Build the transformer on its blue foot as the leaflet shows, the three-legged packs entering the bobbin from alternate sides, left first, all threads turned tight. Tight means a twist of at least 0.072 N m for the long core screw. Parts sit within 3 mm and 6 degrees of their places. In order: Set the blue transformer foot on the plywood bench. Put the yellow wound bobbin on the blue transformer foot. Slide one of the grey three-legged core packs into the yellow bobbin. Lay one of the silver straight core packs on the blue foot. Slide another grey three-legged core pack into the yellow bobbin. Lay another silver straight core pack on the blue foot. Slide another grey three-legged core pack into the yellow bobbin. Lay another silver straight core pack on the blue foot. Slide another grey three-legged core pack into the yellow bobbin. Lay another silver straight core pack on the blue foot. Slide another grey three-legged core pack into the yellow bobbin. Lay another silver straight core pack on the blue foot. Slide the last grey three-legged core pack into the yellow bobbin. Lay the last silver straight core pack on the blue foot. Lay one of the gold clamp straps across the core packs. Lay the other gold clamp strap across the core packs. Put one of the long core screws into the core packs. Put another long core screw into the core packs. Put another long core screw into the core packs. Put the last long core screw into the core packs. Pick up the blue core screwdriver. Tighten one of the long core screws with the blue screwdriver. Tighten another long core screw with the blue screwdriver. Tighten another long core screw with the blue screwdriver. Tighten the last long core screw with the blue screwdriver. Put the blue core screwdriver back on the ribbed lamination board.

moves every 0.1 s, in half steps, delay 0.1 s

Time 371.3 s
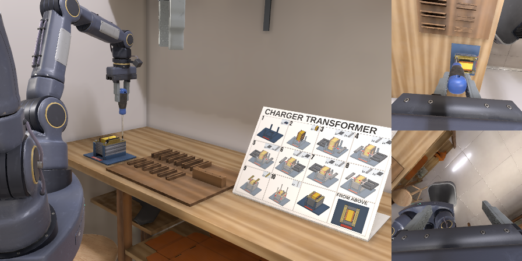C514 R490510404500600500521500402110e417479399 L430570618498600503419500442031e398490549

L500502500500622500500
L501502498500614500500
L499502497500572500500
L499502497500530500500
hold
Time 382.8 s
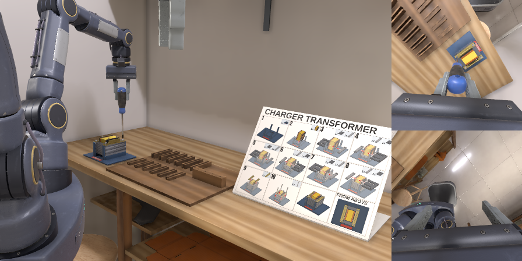C514 R490510404500600500521500402110e417479399 L430569619499600503404500472031e397490549

L497498496500384500500
L497498496500384500500
L497498496500384500500
L497498496500382500500
L497498496500384500500
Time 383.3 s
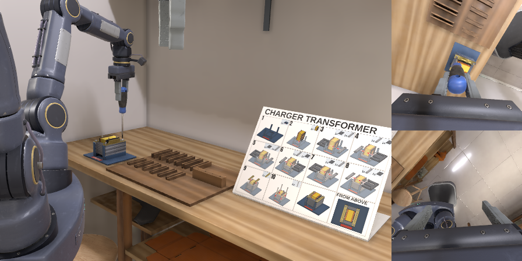C514 R490510404500600500521500402110e417479399 L430569618497600501477500403031e399490549

L497498496500382500500e500502504
L500498496500384500500
L499498497501382498500
L500498496501384498500
L500496496500382500500
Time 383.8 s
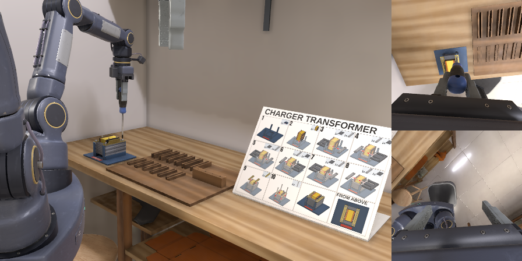C514 R490510404500600500521500402110e417479399 L430569618498600498574500433031e400491549

L499496497500382500500
L501498498500382500500
L499498497500384500500
L501498498500382500500
L501498498501384498500
